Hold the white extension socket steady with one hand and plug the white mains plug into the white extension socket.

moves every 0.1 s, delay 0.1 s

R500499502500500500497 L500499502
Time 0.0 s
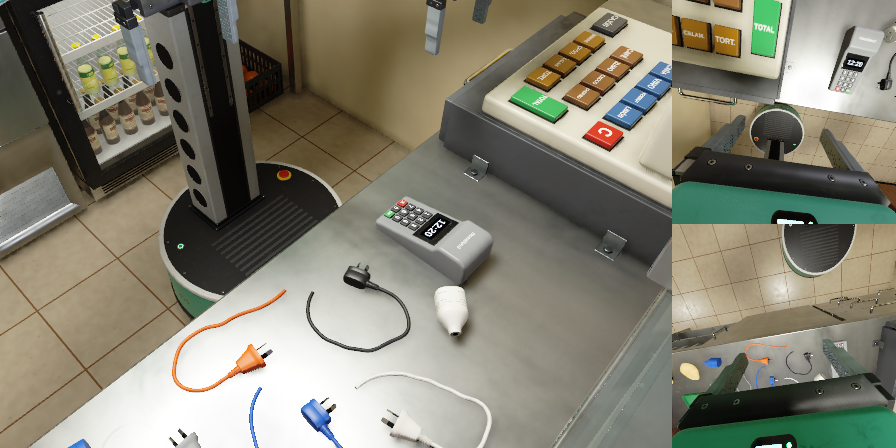C549 R460596401501600500570499572110e376582393 L548619449500600500430500428110e584560536

R505502500500501500500
R512506496500504500494e508495498
R523514491500507500500e514491496
R534520486499510500494e522492494
R541525484500512500500
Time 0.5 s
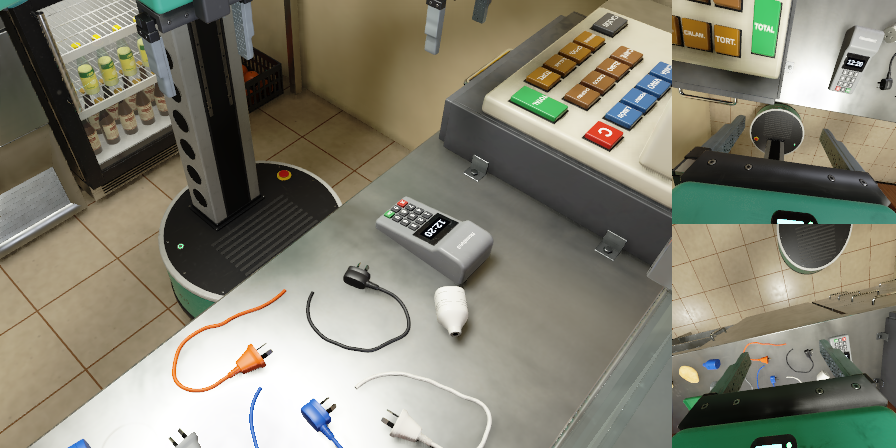C549 R467600398500600501575499567095e379580392 L548618449500600500430500428110e584559535

R544526482500513500494
R544525482499513499500
R543527482499513499495
R542527483499513499500
R542528483499513500496
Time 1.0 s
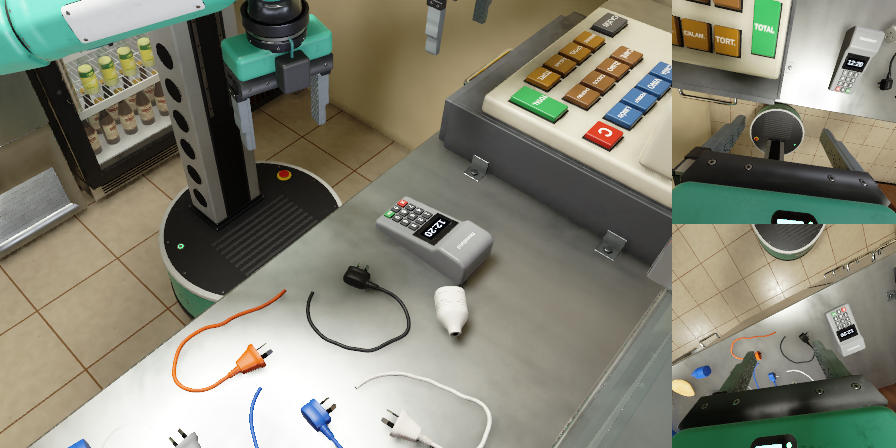C549 R490615387500600501588500547084e397582388 L548619449500600500430500429110e584560536

R542529483499512500500
R542530483499512499496
R541530483499512499500
R540531484500512500496
R541531484500512500500
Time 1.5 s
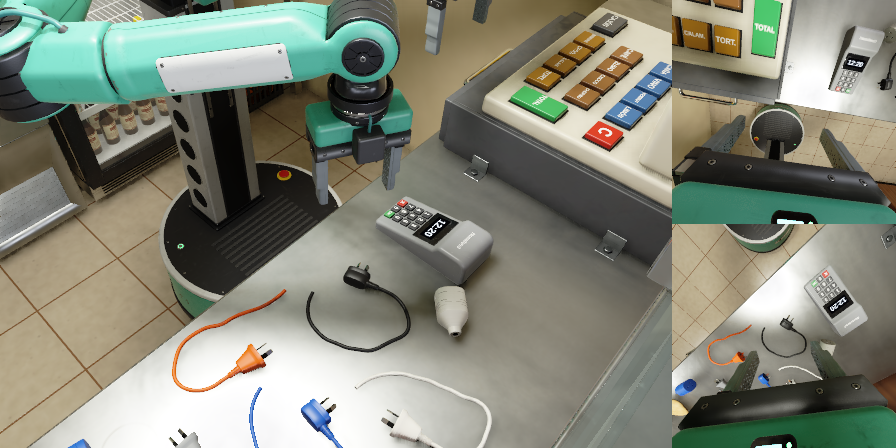C549 R514632376500600501597500525072e421589388 L548619449500600500430500428110e584560536

R541531484499512499497
R540530484499511499500
R539531484499511499500
R535531485499510499500
R531531488499509500500
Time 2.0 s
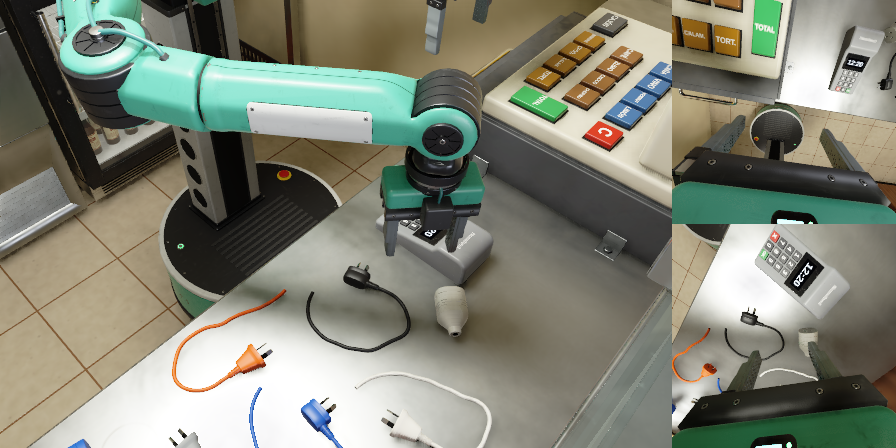C549 R533647368500600501600500506069e440594392 L548619449500600500430500428110e584560536

R524527491499507500500
R517519494499504499500
R508510497499502499500
R502504500
hold
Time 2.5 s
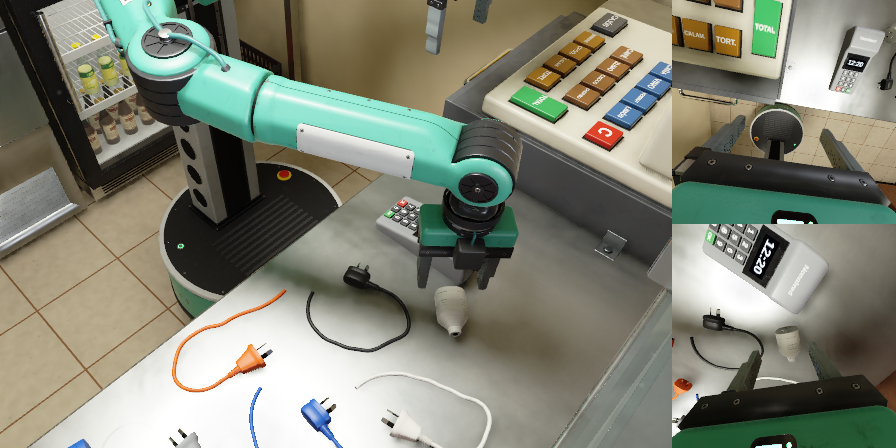C549 R542658364500600500600500497069e455598399 L548619449500600500430500429110e584560536

hold
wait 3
R499498503
hold
R499498502
hold
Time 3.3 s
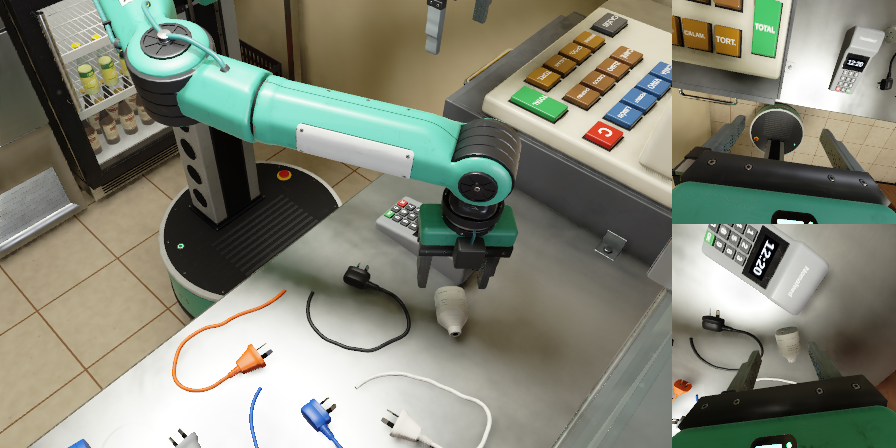C549 R542658364500600500600500497069e455599399 L548619449500600500430500429110e584560536

hold
R502508499500500500497
R505519497
R505529498
R502531500
R499524501
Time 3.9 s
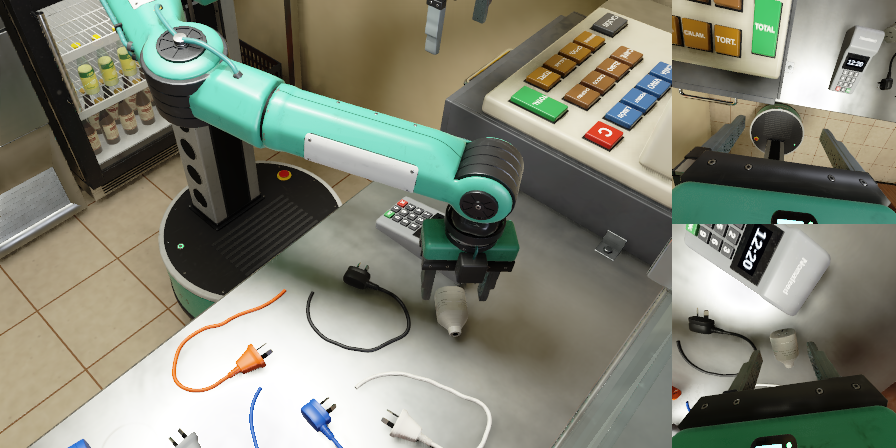C549 R544665363500600500600500497066e459602401 L548619449500600500430500429110e584560536

R498514501
R499505501
hold
hold
R499499502500500500460
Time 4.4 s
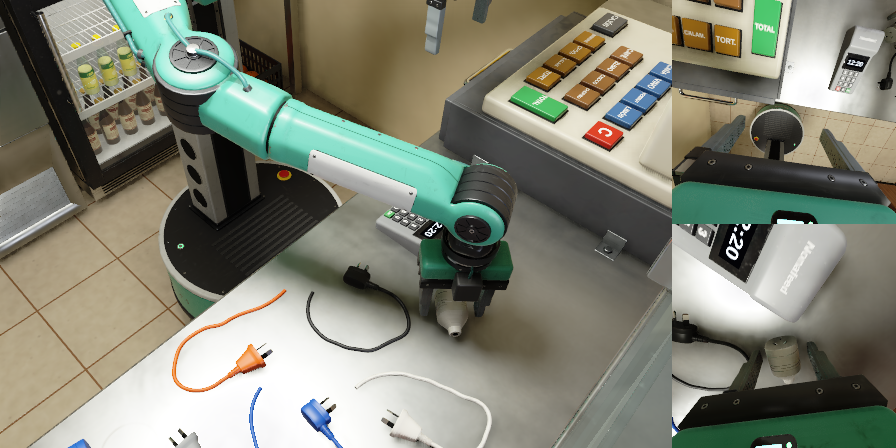C549 R544673362500600500600500497066e460605403 L548619449500600500430500429110e584560536

R499499502500500500460
R499498502500500500460
R499498501500500500460
hold
hold
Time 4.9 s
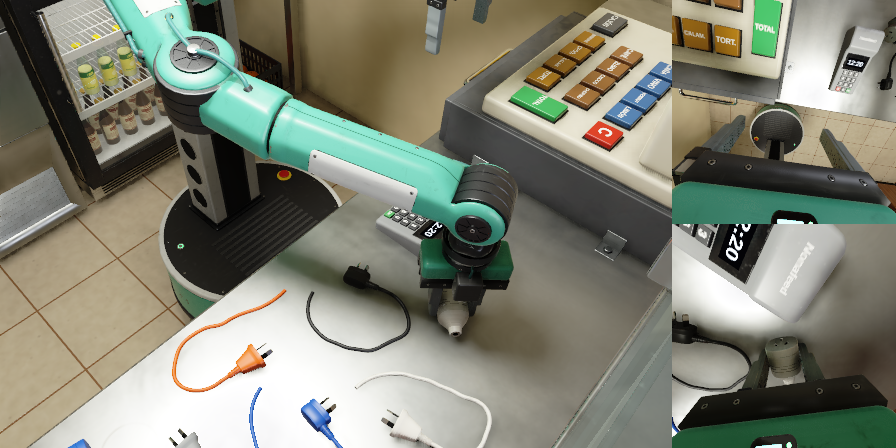C549 R544673363500600500600500497041e460605403 L548619449500600500430500428110e584560536

hold
hold
R498498502
hold
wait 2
R498490502
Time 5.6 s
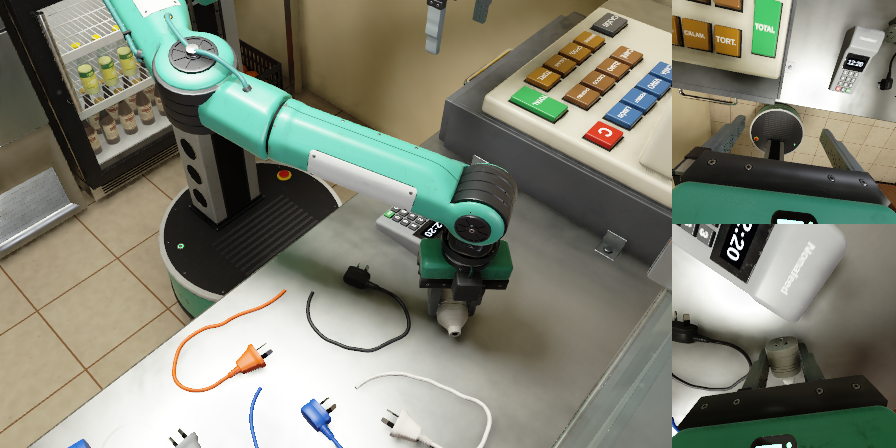C549 R544672363500600500600500497041e460605403 L548619449500600500430500429110e584560536

R497480503500501500500
R494469504499507501500 L499499501
R492463505498514502500
R490461506496526504500
R488464506495537506500
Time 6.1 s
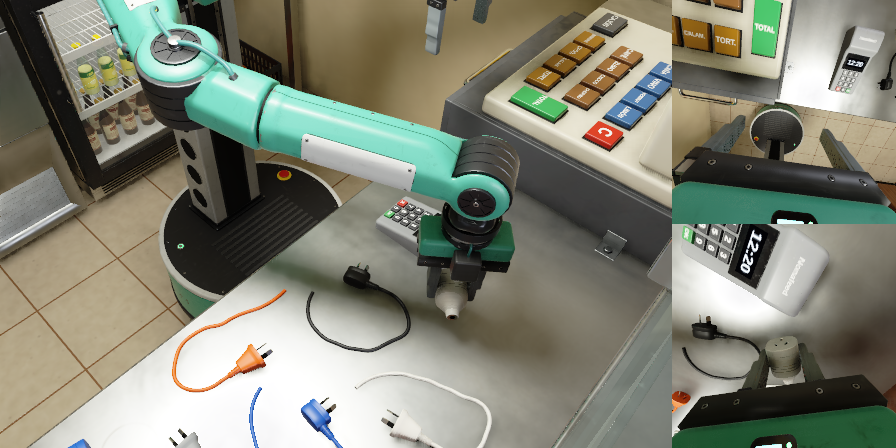C549 R542662364498600499599501487041e456600399 L548619449500600500430500428110e584560536

R487466506494543507500
R487466506493544507500 L499499501
R486466507493544507500 L497497497498498501500
R486466508493544507500 L493493492495496502493
R486466508494544507500 L487489484491494504500
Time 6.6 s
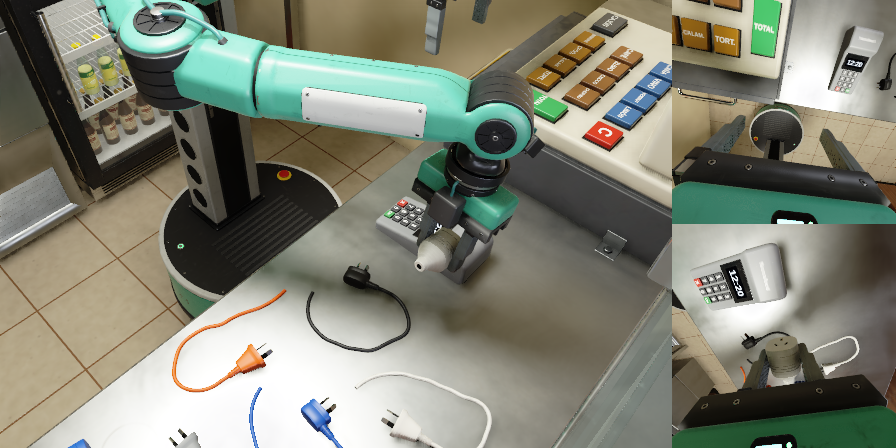C549 R536644366484599494564506423041e455591398 L548618449500600499431499428110e584560535

R487466509494544508500 L481484476487491505487
R486466511496544508500e510474505 L477480468483488507500e498502495
R484468514499543508500e506465504 L474477464480486508492e497500494
R482468515502544507500e500465502 L472475462479485509500e496500492
R481470518505544507500e494468501 L471473461479485509493
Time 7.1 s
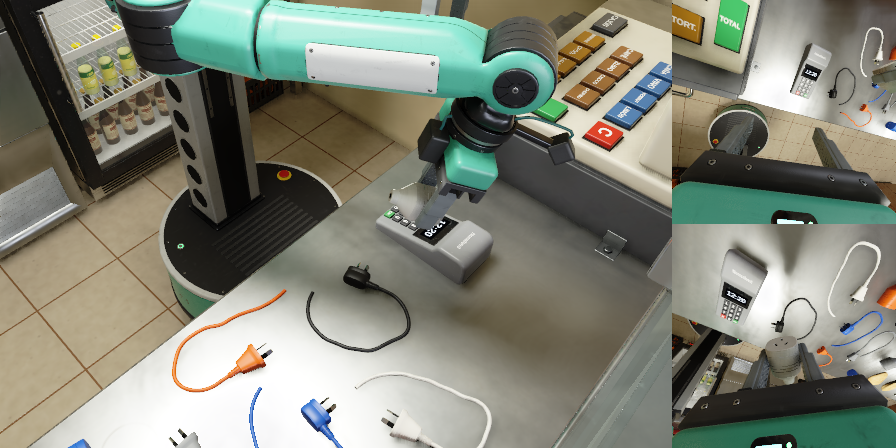C549 R529627371469595506488503401041e456579399 L538610434491596473446473420087e583560533

R481470519507544507500e489470499 L472473460478485509500
R482470519508544506500e481473496 L473473461478485509493
R483470519507545506500 L474473462478485509500
R484470519507544506500 L475472463479486508494
R485470518508544506500 L477475467481487508500
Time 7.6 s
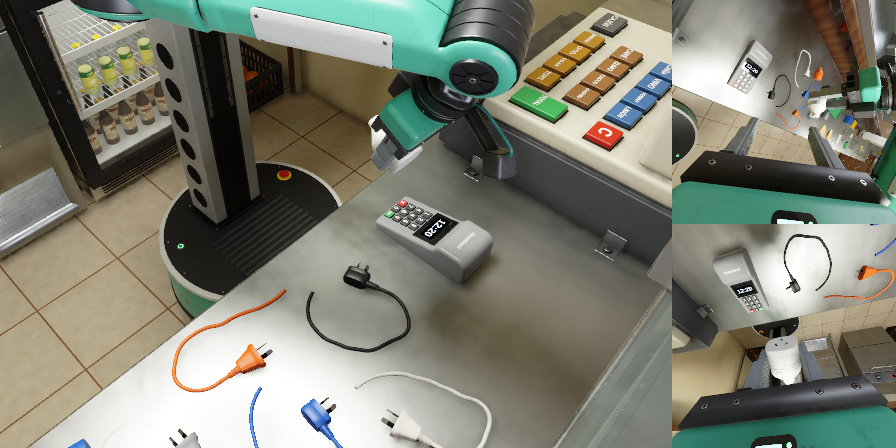C549 R520612381477589540420506441041e445564396 L524596414489577437476437426073e579558527

R486471516508542506500 L481478472484489507500
R490476513506534505500 L487484481488492505500
R493483511504524503500 L492489489492495503500
R497491507502513502500 L497495497
L500498501498499500500
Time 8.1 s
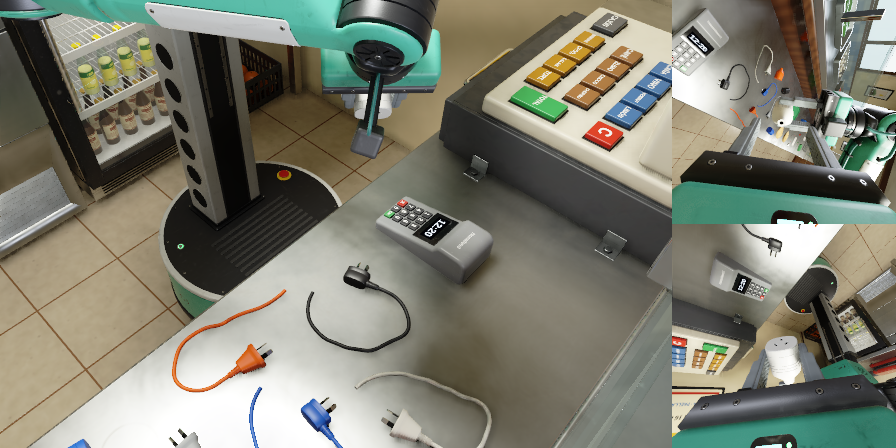C549 R513599387502582557400501503041e425560391 L514587400494559419495419442067e574559520

R501499502
hold
hold
hold
hold
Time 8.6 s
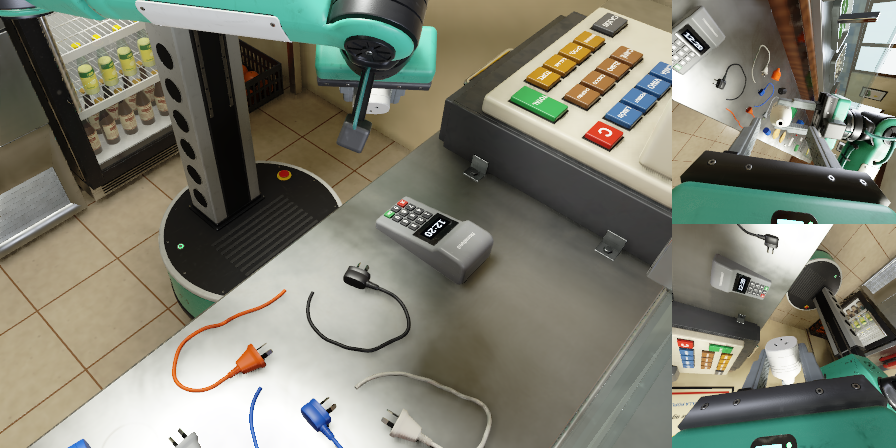C549 R513598388504582557400500507041e424560391 L514587400494557418496418443067e574559519

L500498503
R500499502
hold
hold
L497505496500500500497
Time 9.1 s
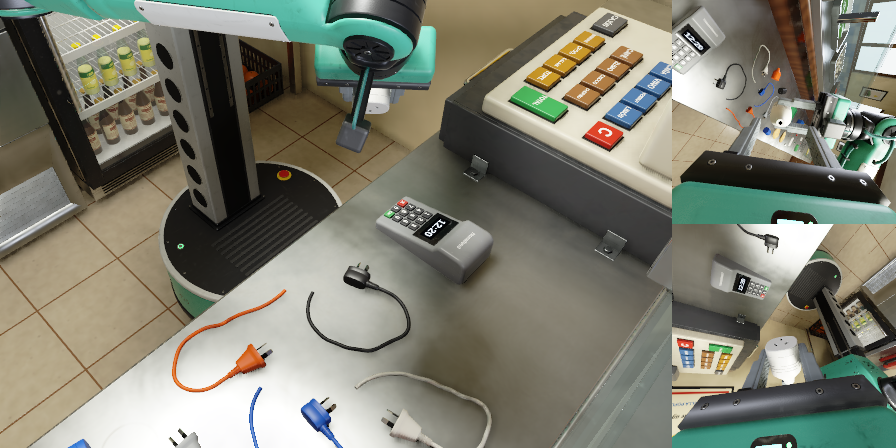C549 R513598388504582557400500507041e424560391 L514586400494557418496418443067e574559519

L495511490501500500495e492506487
Re504498501 L494516482e489508483
L495518477e487511480
L496518476e487513480
L498516479500499500497
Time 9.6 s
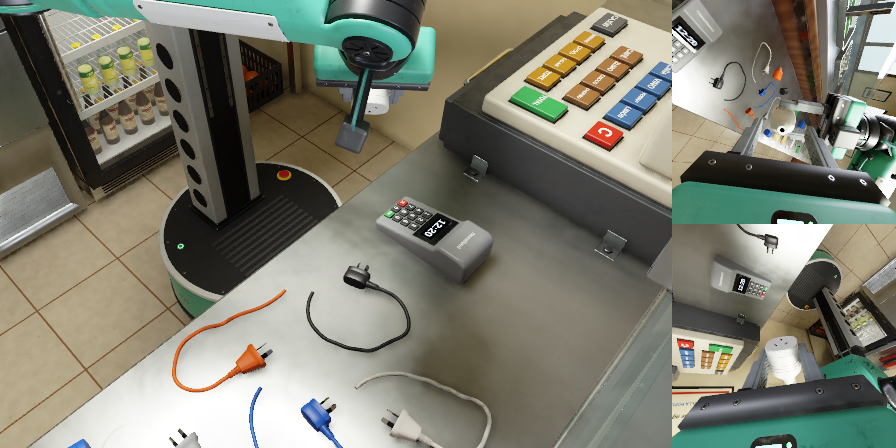C549 R513598388504582557400500507041e424559391 L512593393494558419496419442062e570562513

L499510486
L499505493499500500500
L500501499
hold
hold
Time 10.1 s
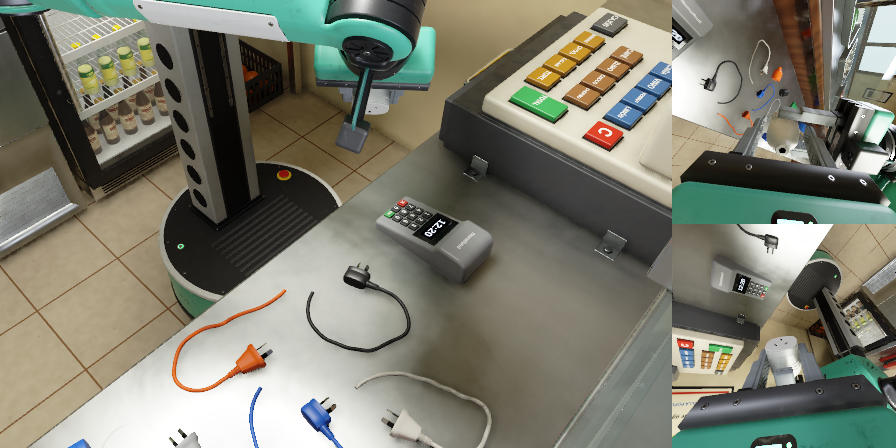C549 R513598388504582557400500507041e424559391 L511598385495558419496419442059e566566508

L500499501500500500460
L500499501500500500460
L500499502500500500460
L499498502500500500490
L499498502500500500490
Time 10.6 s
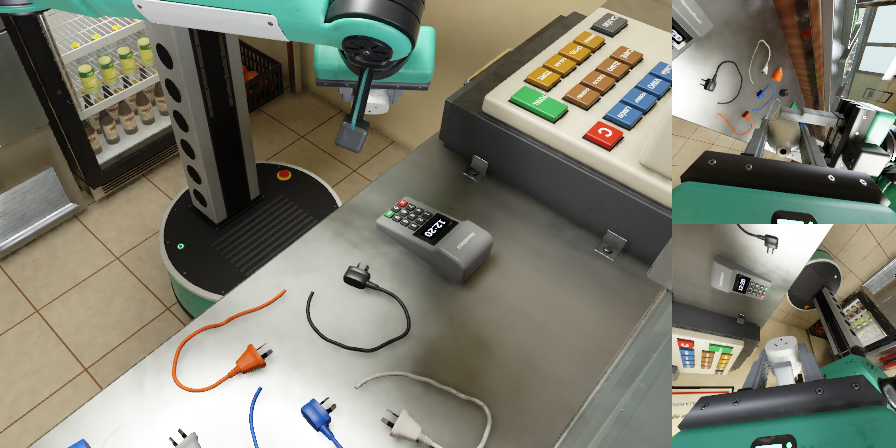C549 R513598388504582557400500507041e424559391 L511599385495558419496419442041e566566508

L499498502500500500490
R500499502
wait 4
R500499502500500500521
hold
hold
R500499502
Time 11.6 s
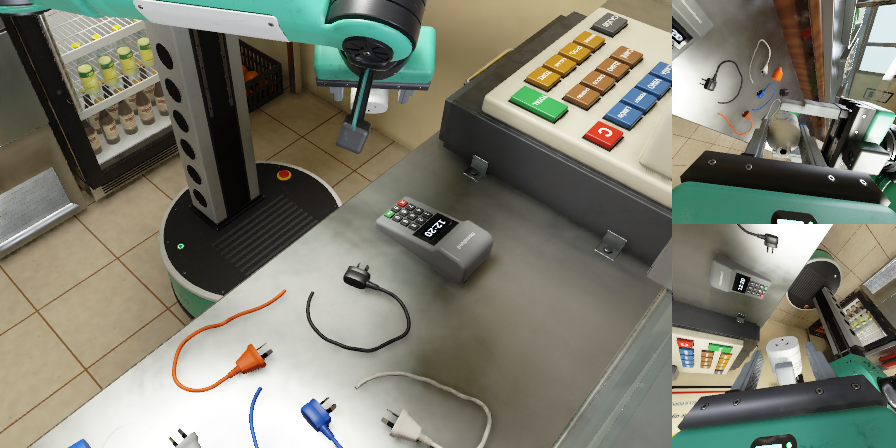C549 R513598388504582558400500506062e424559391 L511598385495558419496419442041e566566508

R500502497
R499506488
R498513475499499499500 L501499502
R499519463497497499500
R501523456492490499500
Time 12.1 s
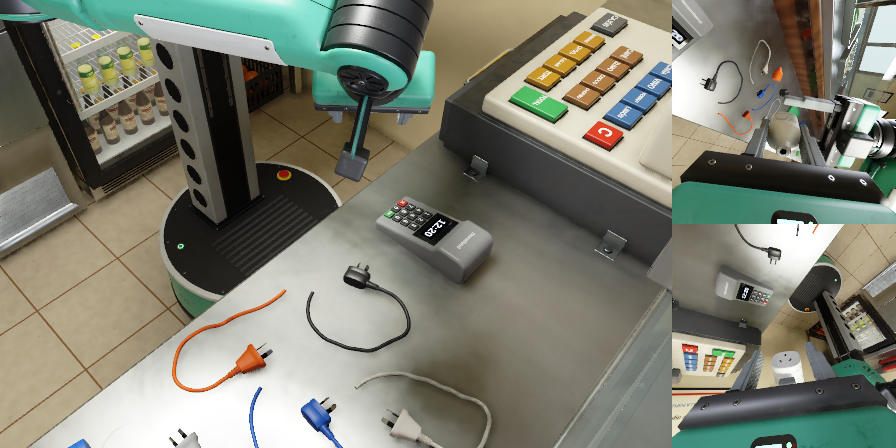C549 R513602380504582557400501505062e426561391 L511598385495558419496419442041e566566508

R505523453485481497500 L500499502
R508522452480475496497
R509521452477472495500
R511522451476471493500
R511524451477471491500
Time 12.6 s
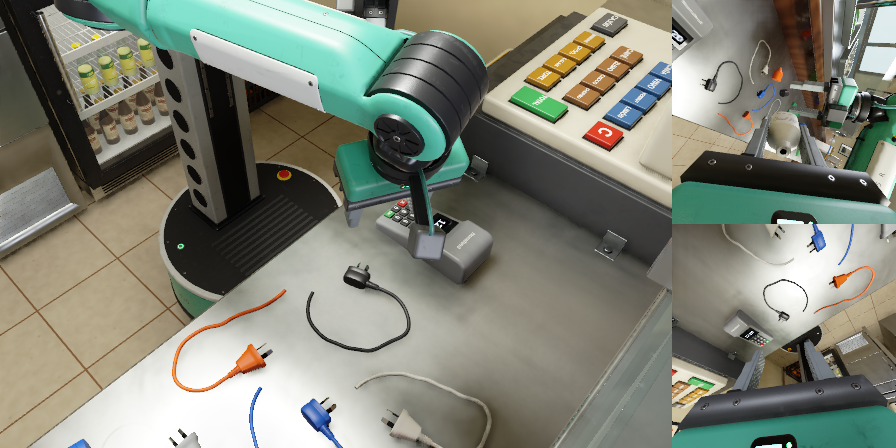C549 R517616351493597525408503462059e447566396 L512598385495558419496419442041e566566508

R513526451479471488500
R514527451480471486500
R514528454482473486497
R512529460485476487500
R509527471489482489500
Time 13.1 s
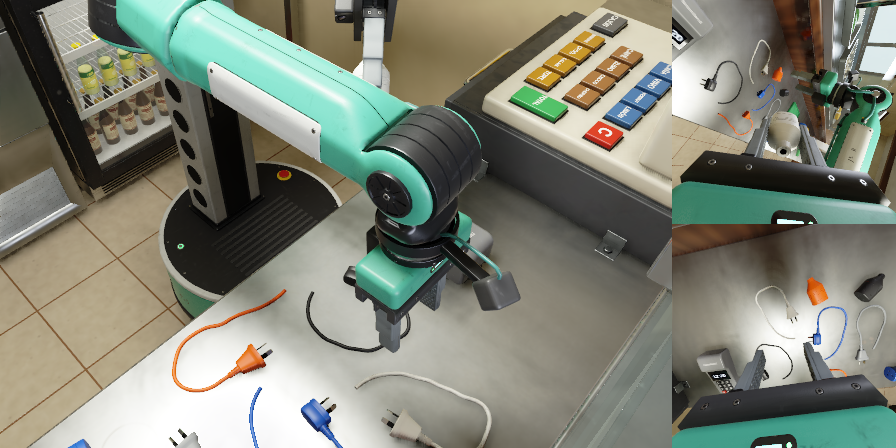C549 R523629328509599495434502425056e451573397 L511598385495558419496419442041e566566508

R505522483492489493500
R502513493496494496500
R501504499
R500500503499500499500
hold
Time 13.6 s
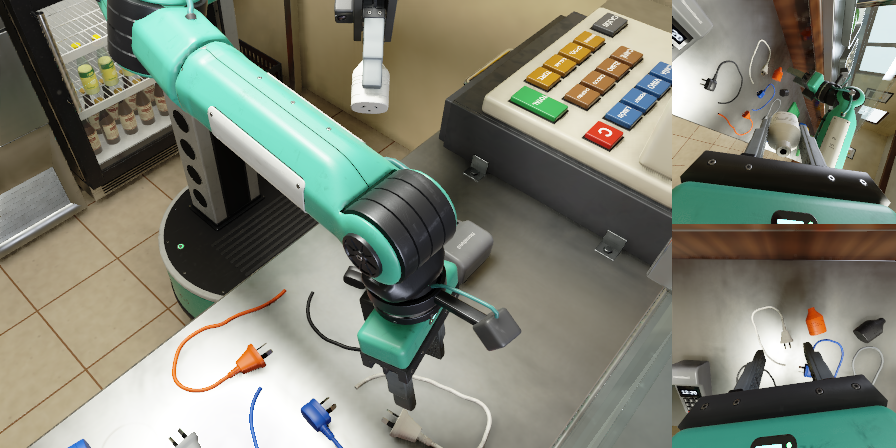C549 R526638320519598489446501416056e453581397 L511598385495558419496419442041e566566508

hold
hold
hold
R499498504
R499498506
R499498506
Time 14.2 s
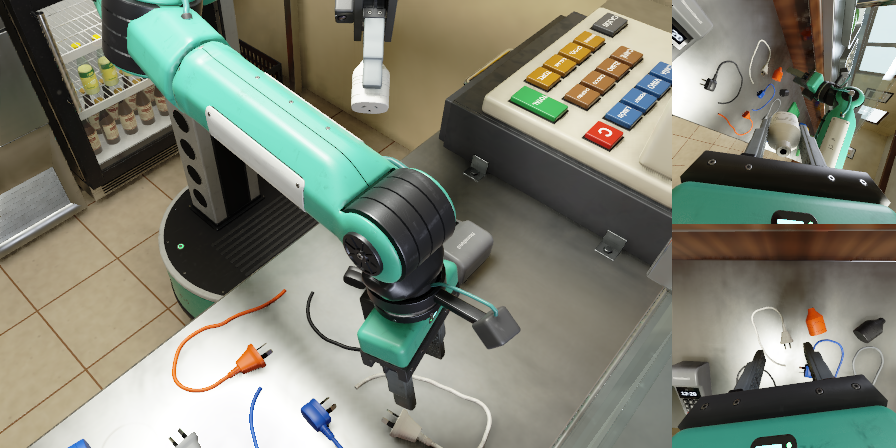C549 R526638320519597488446500416056e452580396 L511598385495558419496419442041e566566508

hold
hold
hold
R499501504e508505504 L500501502e499504499
R499507503e508511504 L500508502e499510499
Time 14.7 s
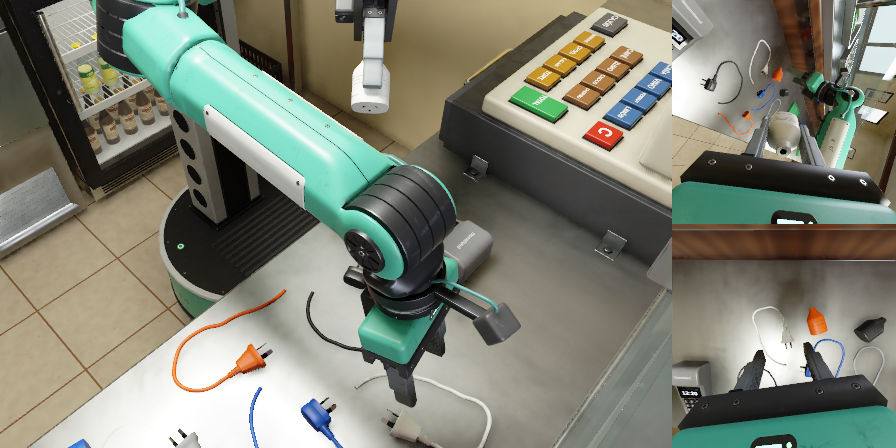C549 R526638320519597488446500416056e451580396 L511598385495558419496419442041e566566508

R498515503e508520504 L500516502e500518499
R498522503e508526503 L500523502e500524499
R499526503e507529503 L500526501e500528499
R499523503e507527503 L500523501e500526499
R499519503e507524503 L499518502e499523499
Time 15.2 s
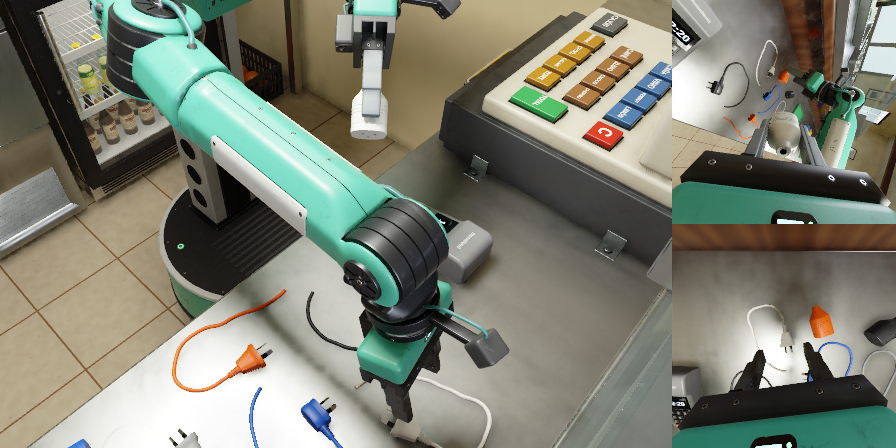C549 R526649320519597488446500416056e451588396 L511610385494558419496419442041e566575508

R498516503e507523503 L499516503e499521499
R498517504e507524503 L500517503e500521499
R499515503e507522503 L500516502e499518500
R499517503e508523504 L500517501e499520499
R499515503e507523504 L500516501e499521499
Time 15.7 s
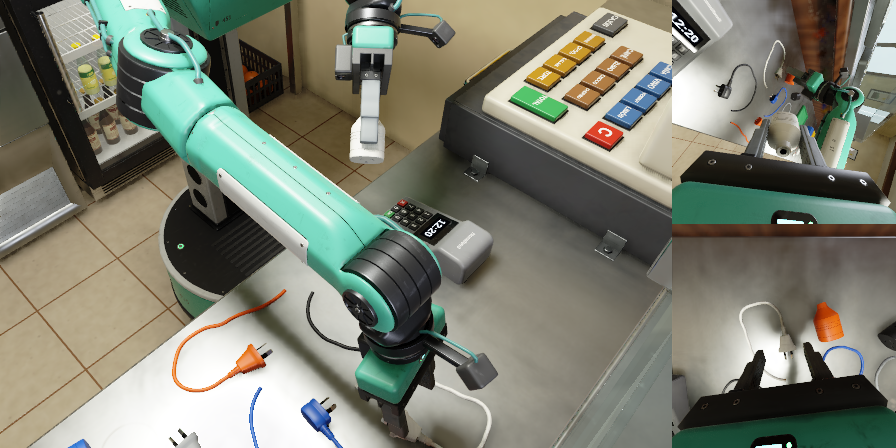C549 R526658320519597488446500416056e451599396 L511619385495558419496419442041e566585508

R499511503e507520503 L500511502e499517500
hold
hold
R498497504
hold
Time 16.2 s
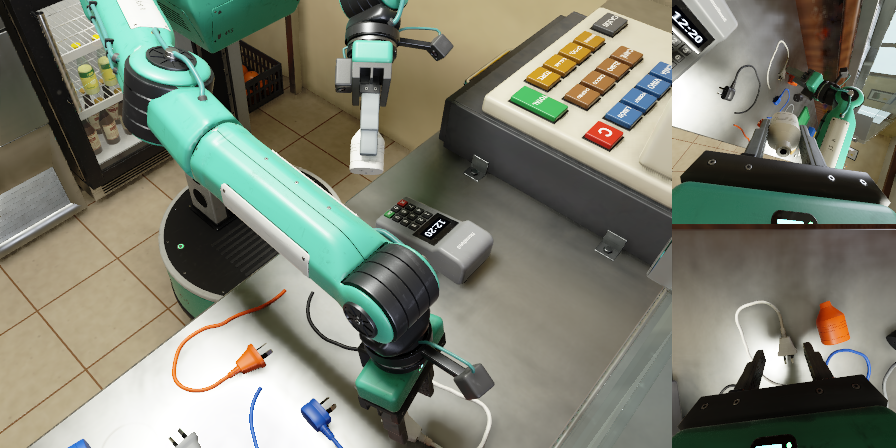C549 R526662320519597488446500416056e451604396 L511623385495558419496419442041e566590508

hold
R499508502500499501500
R498516502500498501500
R498522503501498501500
R498522503
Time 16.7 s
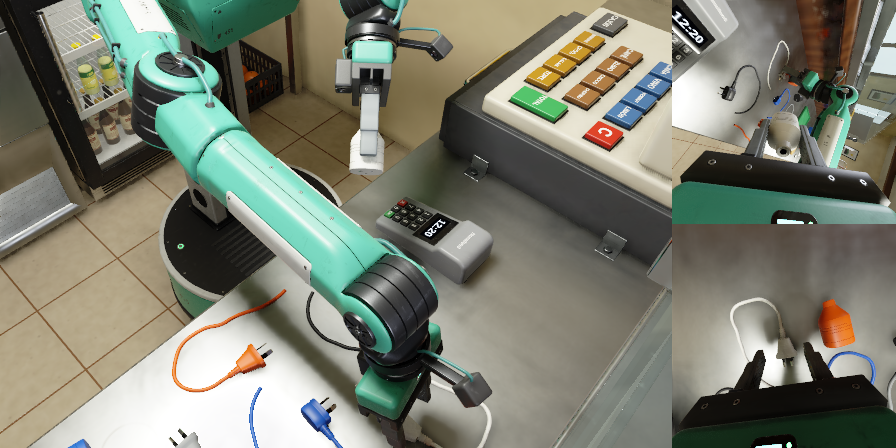C549 R526667320518598489448500415056e453607397 L511623385495558419496419442041e566590508

R499518504
R498509503
R498502504
R498499504
hold
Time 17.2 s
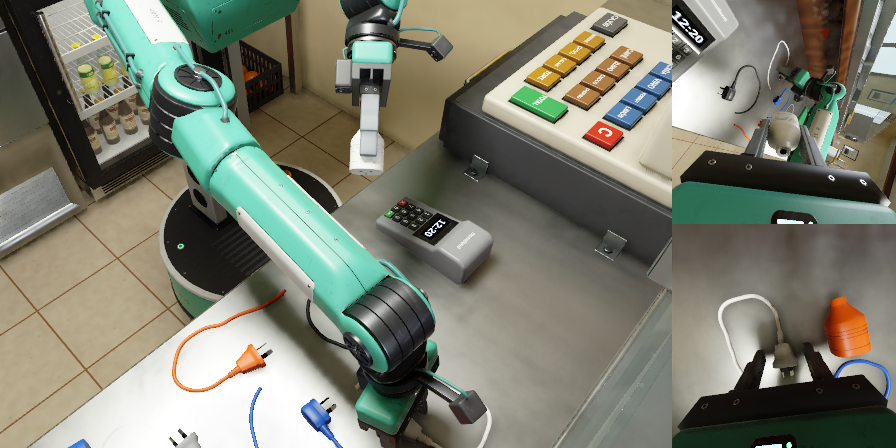C549 R526674320518598490448501415056e457612399 L511623385495558419496419442041e566590508

R498498504499500500460
R498498504499500500460
R497498504500500500460
R499498504500500500490
R499498504500500500490
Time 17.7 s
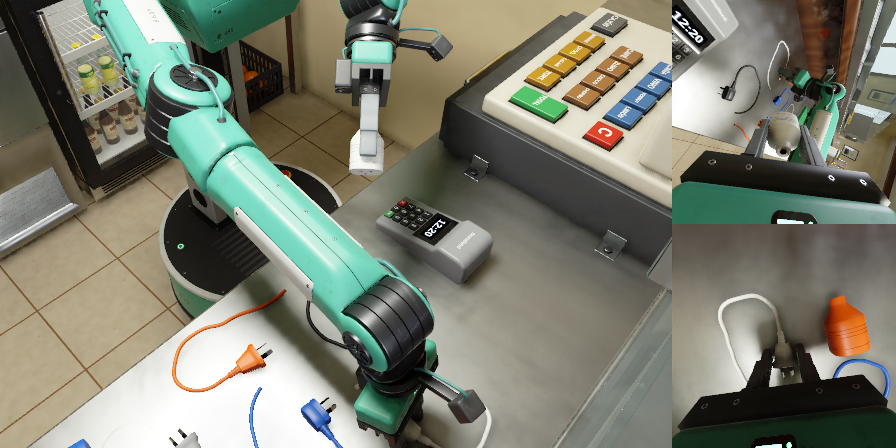C549 R525674320518598489448500415035e456612398 L511623385495558419496419442041e566590508

R498498504500500500490
hold
hold
hold
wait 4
R498498505
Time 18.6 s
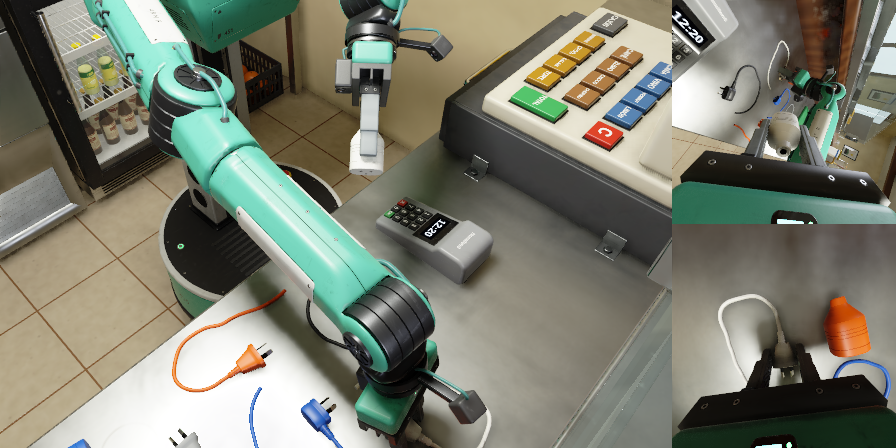C549 R526674320518598490448500415035e457612399 L511623385495558419496419442041e566590508

hold
R497498504
R498498504
R498497504
R499491504
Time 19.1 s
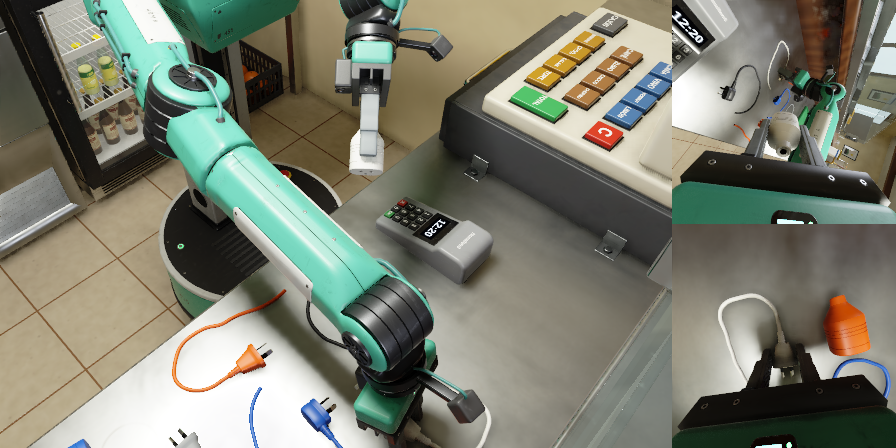C549 R525674320518598490448500415035e455612398 L511623385495558419496419442041e566590508

R498483504
R497473509501503501500
R494466515502508503500
R489465527505517506500
R486468538508524508500
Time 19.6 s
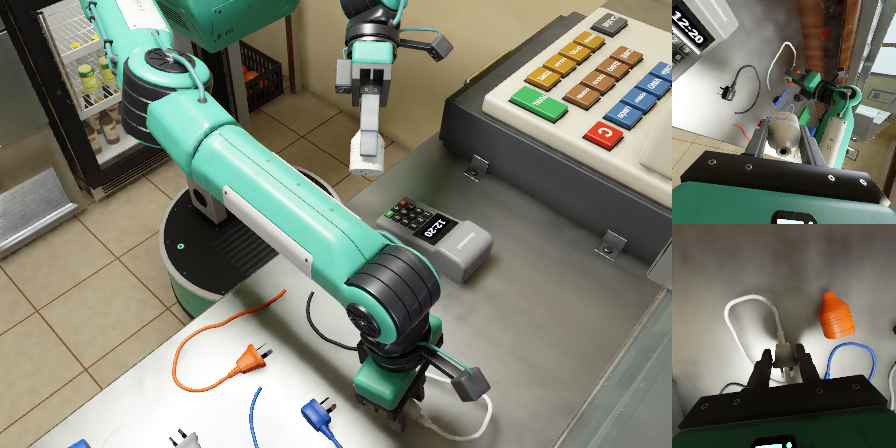C549 R524663324514598490441501419035e451605396 L511623385495558419496419442041e566590508

R484471543510528509500
R485472546512530509500
R486473546513531508500
R486472547514531506500e487482499
R487471547514531505500
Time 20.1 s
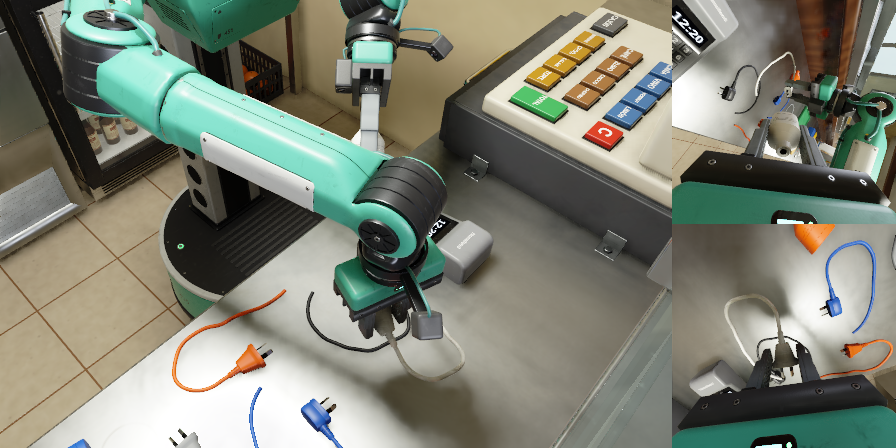C549 R517649346499600507408502460035e439591393 L512623385495558419496419442041e566590508

R487471546514530504500
R490472545512525503500
R494473542510519502500
R498476536506511501500
R500480529
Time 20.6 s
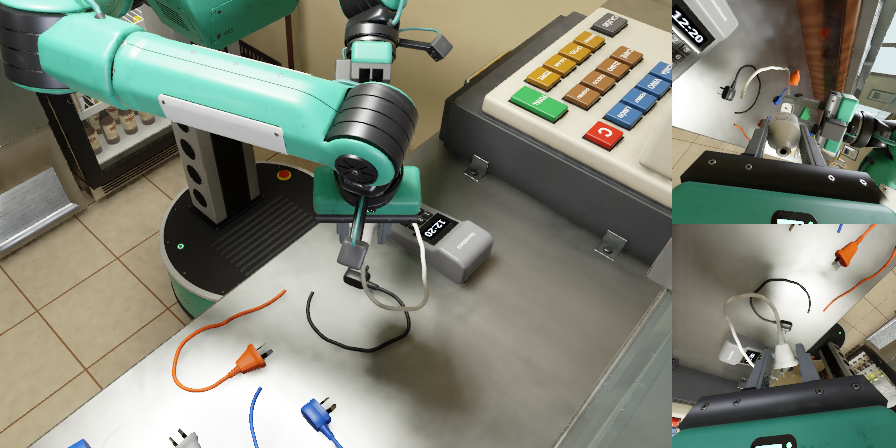C549 R511635368502596527400501504035e426583392 L511623385495558419496419442041e566590508

R502486519
R501492511501500500500
R500496505
R500498503
hold
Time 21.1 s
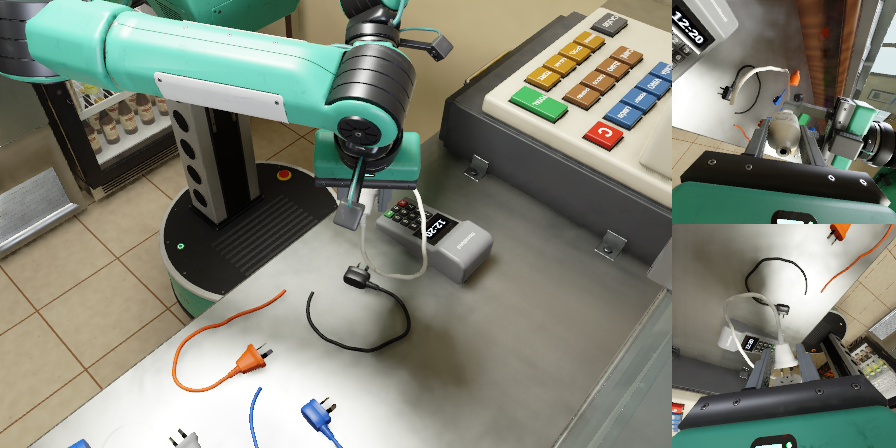C549 R512630374502596528400500505035e423580392 L511623385495558419496419442041e566591508

hold
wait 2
R500499501
R501499499
hold
R501499501
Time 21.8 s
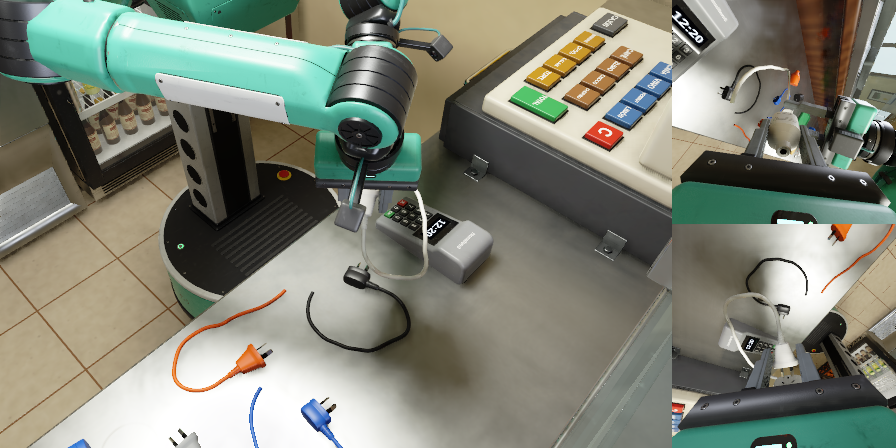C549 R512630374502596528400501505035e423580392 L511623385495558419496419442041e566591508

hold
hold
R500497504500501501500
R501495507
R501495507
hold
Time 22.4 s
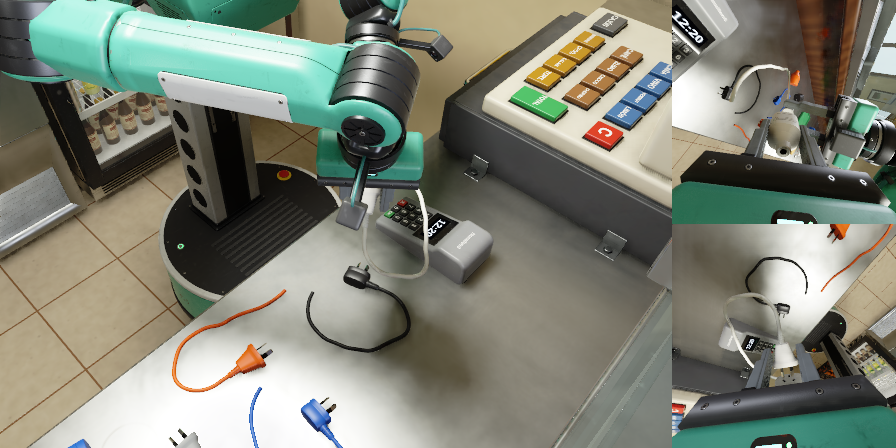C549 R513630375501596528400500506035e424579393 L511623385495558419496419442041e566591508

R499498503
R498498503
R498498503
R499498503
R500497503
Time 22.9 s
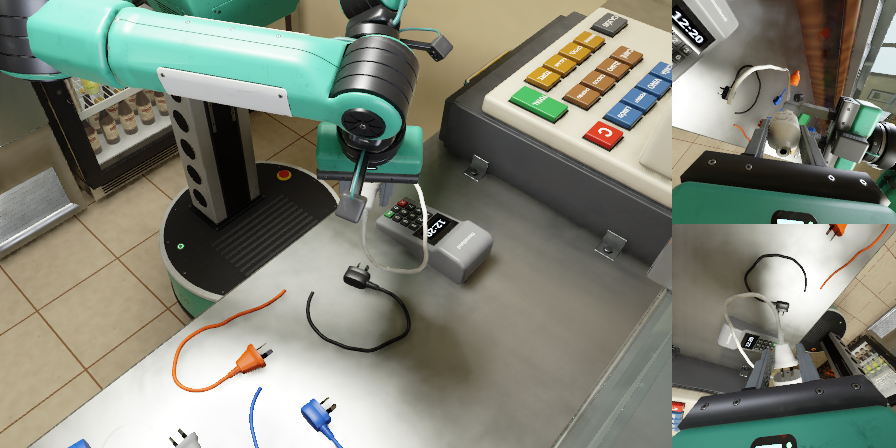C549 R512629376501596528400500506035e423579393 L511623385495558419496419442041e566591508

R501497504
R501497505
R500497505
R500497504
hold
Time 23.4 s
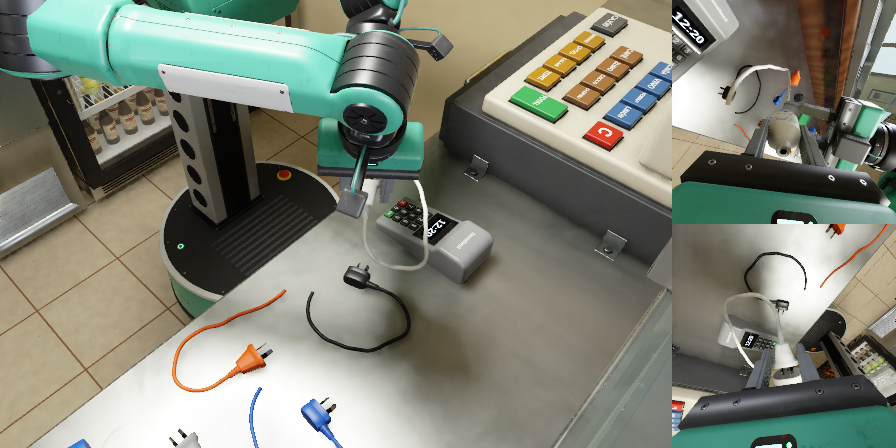C549 R513628377501596528400499506035e423579393 L511623386495558419496419442041e566590508

hold
R501496505 L500501499
R501494508 L500502497
R501493510 L499503496
R500493510 L499503496
R501492512 L499504495
